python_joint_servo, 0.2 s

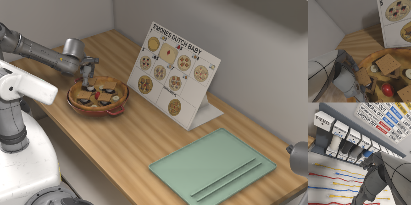R joints 63 71 -39 81 -116 79 -145, 714 -408 238, 0 0 -100, 97 -26 0, 104, tips 9 -10 133, 25 112 135, 7 113 135, -11 113 131. L joints 44 104 -78 104 51 -45 93, 512 717 71, -1 -1 -100, -61 -79 1, 29, tips 15 -19 123, 17 -81 124, 7 -48 71, -11 -45 64. Torso joints 693. Base. Camera -81 -942 1163, 39 72 -57, 87 -48 -1
right.servo_j([1.104, 1.240, -0.672, 1.420, -2.019, 1.386, -2.523])
right.gripper.move(0.104)
right.move_thumb(0.009, -0.010, 0.133)
right.move_index(0.025, 0.112, 0.135)
right.move_middle(0.007, 0.113, 0.135)
right.move_ring(-0.011, 0.113, 0.131)
left.servo_j([0.766, 1.820, -1.353, 1.814, 0.893, -0.787, 1.626])
left.gripper.move(0.029)
left.move_thumb(0.015, -0.019, 0.123)
left.move_index(0.017, -0.081, 0.124)
left.move_middle(0.007, -0.048, 0.071)
left.move_ring(-0.011, -0.045, 0.064)
torso.move(0.693)
base.move(0.000, 0.000, 0.000)

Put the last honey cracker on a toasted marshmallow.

right.servo_j([1.103, 1.240, -0.672, 1.421, -2.019, 1.386, -2.522])
left.servo_j([0.746, 1.807, -1.359, 1.805, 0.855, -0.768, 1.662])
left.gripper.move(0.014)
left.move_thumb(0.014, -0.023, 0.123)
left.move_index(0.017, -0.077, 0.123)
